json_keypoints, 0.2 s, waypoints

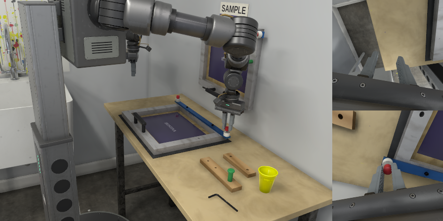R 536 -289 73, 0 0 -100, -41 91 0, 17. L 400 340 171, 0 0 -100, -50 -87 0, 40. Base. Camera -286 -1127 602, 49 79 -37, 86 -51 3
{"right": {"points": [535.8, -288.6, 193.2, 543.5, -305.5, 73.2, 528.4, -271.6, 73.2]}, "left": {"points": [399.3, 339.9, 290.8, 384.6, 314.1, 170.7, 414.9, 366.3, 170.9]}, "base": [0.0, 0.0, 0.000]}

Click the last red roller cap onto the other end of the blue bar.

{"right": {"points": [535.9, -288.2, 188.7, 540.0, -297.6, 68.8, 532.0, -279.3, 68.7]}, "left": {"points": [399.3, 339.9, 290.9, 384.4, 314.3, 170.8, 414.8, 366.4, 171.0]}}
